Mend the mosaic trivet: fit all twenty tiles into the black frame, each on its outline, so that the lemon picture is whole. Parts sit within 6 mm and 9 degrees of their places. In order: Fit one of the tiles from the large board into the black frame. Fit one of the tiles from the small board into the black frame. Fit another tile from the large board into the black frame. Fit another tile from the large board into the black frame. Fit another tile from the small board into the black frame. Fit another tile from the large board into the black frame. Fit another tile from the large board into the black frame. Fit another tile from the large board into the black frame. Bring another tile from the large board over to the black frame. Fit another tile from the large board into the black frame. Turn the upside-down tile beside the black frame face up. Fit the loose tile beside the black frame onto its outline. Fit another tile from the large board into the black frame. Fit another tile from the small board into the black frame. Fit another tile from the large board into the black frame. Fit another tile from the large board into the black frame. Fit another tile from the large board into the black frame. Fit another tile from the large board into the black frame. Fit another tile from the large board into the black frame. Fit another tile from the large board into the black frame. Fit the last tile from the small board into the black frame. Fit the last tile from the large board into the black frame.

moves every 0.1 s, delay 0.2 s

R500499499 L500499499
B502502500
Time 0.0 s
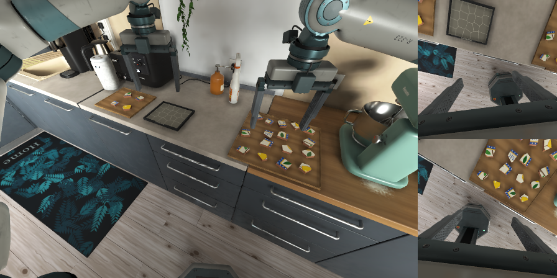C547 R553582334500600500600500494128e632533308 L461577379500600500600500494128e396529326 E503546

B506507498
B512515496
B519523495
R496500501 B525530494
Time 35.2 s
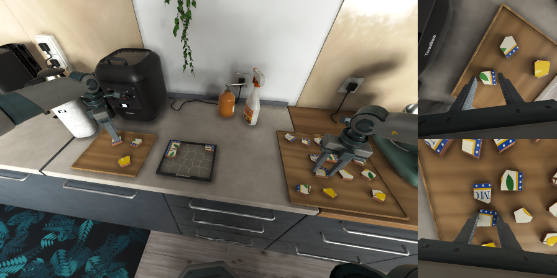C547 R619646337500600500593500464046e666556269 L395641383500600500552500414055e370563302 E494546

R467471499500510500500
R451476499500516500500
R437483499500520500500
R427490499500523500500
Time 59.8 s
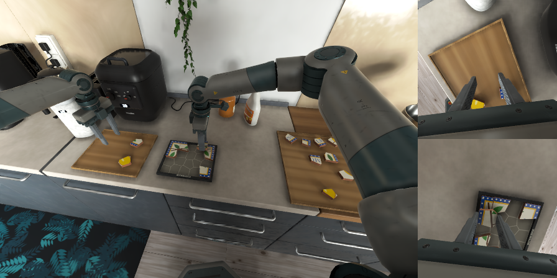C547 R497640368501600500488500401045e575548343 L397636374500600500542500591056e364562295 E494546

R500499499
hold
hold
hold
hold
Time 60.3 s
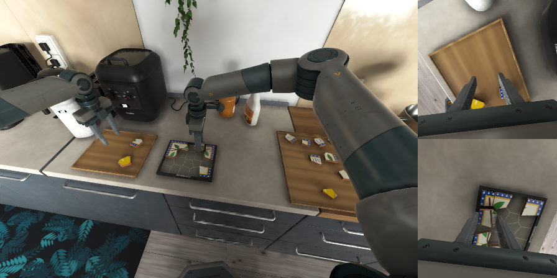C547 R495641368500600500489500401045e573548344 L397636374500600500542500591056e364562295 E494546

R503500499
R504500499
hold
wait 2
R501503499
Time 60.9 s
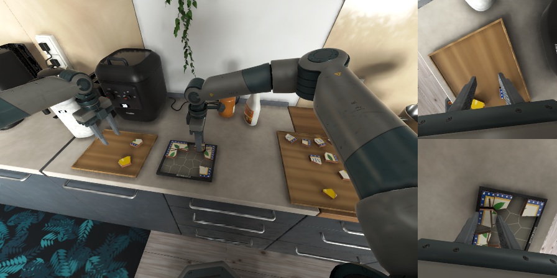C547 R495641368500600500488500401045e573548344 L397636374500600500542500591056e364562295 E494546

R501507499
R501511499
R501511499
R503510500
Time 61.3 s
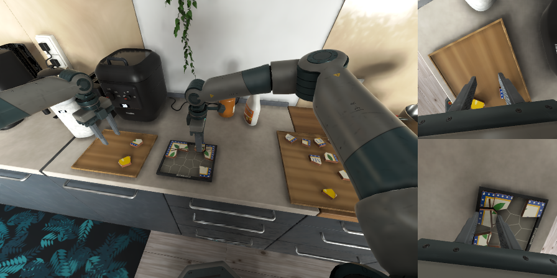C547 R495643368500600500489500401045e573550344 L397636374500600500542500591056e364562295 E494546

R504507501
hold
hold
hold
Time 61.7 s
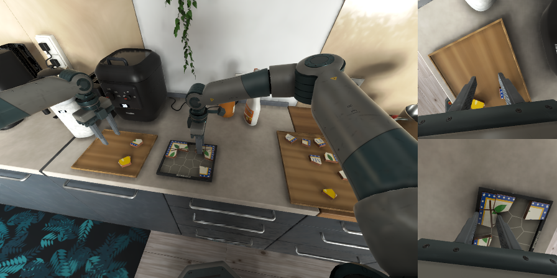C547 R496646369500600500488500401045e573552344 L397636374500600500542500591056e364562295 E494546

hold
R501500499500500500510
R501500499500500500506
hold
hold
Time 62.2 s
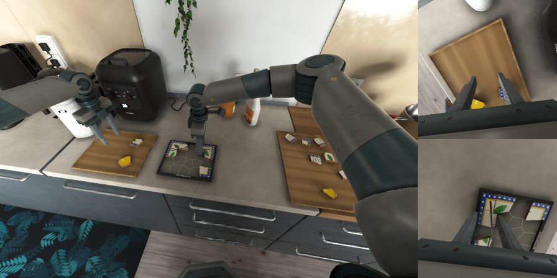C547 R496647369500600500488500401051e573552344 L397636374500600500542500591056e364562295 E494546

R502494499
R504484499
R514476500500498500500
R528472501500496500500
R546475502500492500500e539483493
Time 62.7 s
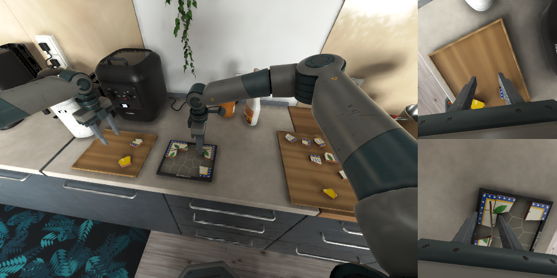C547 R497644369500600500489500401051e575550343 L397636374500600500542500591056e364562295 E494546

R561480503500490500500
R574487504500487500500
R582493504500486500500
R587497504499486500503
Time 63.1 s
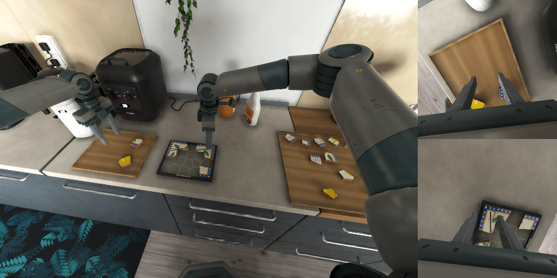C547 R511636370500600501497501400051e591544340 L397636374500600500542500591056e364562295 E494546

R588499504499486500500e567501472
R589499504499485500500
R588499504500485499500
R588499504500485499500
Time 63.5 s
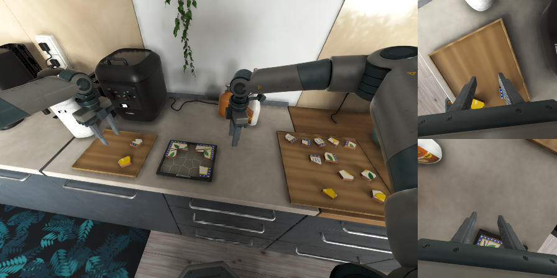C547 R539635372499600500514500401054e614544331 L396635374500600500542500591056e363562295 E494546

R588499505500485499500
R588499505500485500500e547504463
R588499505500485500500
R588499505500485499500
